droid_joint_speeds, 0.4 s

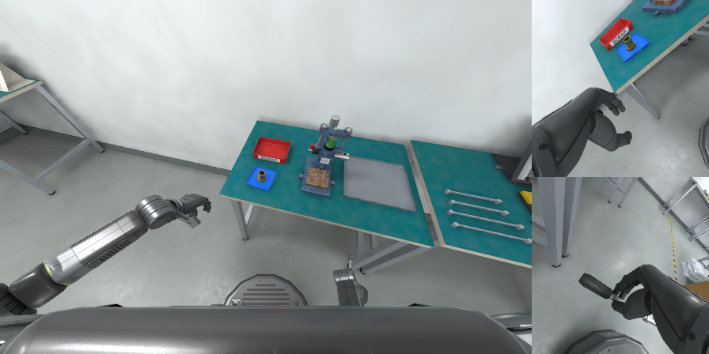R joints -11 -4 22 60 -38 -56 115, 145 -376 497, 4 9 -100, -39 -92 -10, 6, tips 15 35 125, 24 56 126, 6 56 126, -10 43 56, -22 42 51. L joints 8 56 -37 116 34 -52 27, 369 246 809, -4 -1 -100, -94 35 3, 40, tips 15 -19 124, 23 -74 125, 6 -74 125, -10 -40 66, -21 -39 60. Torso joints 359. Base. Head 0 52. Camera 67 1 1443, 61 0 -79, 0 -100 0

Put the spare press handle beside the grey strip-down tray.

[-0.24, 0.10, -0.33, 0.51, 0.18, -0.35, -0.06, 1.00, 0.000, 0.000, 0.000, 0.000, 0.000, 0.000, 0.000, 0.000, 0.000, 0.000, 0.000, 0.000, 0.000, 0.000, 0.000, -0.02, 0.07, 0.04, 0.07, -0.01, 0.00, 0.03, 0.58, 0.000, 0.000, 0.000, 0.000, 0.000, 0.000, 0.000, 0.000, 0.000, 0.000, 0.000, 0.000, 0.000, 0.000, 0.000, 0.002, 0.000, 0.000, 0.000, 0.00, 0.00]
